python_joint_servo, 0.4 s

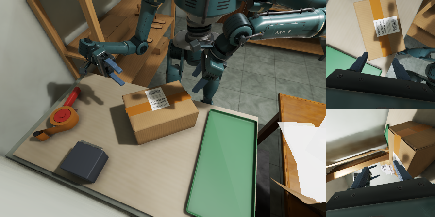R joints 8 16 32 102 91 -95 30, 445 -291 238, 49 85 -19, -14 -14 -98, 70. L joints 94 29 -93 103 97 -67 -11, 439 3 264, 3 -37 -93, -100 -10 0, 70. Torso joints 472. Base. Camera 877 -22 682, -57 -13 -81, -20 98 -1
right.servo_j([0.136, 0.287, 0.565, 1.783, 1.584, -1.661, 0.519])
right.gripper.move(0.070)
left.servo_j([1.638, 0.512, -1.621, 1.805, 1.699, -1.164, -0.200])
left.gripper.move(0.070)
torso.move(0.472)
base.move(0.000, 0.000, 0.000)

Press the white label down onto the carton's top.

finish()
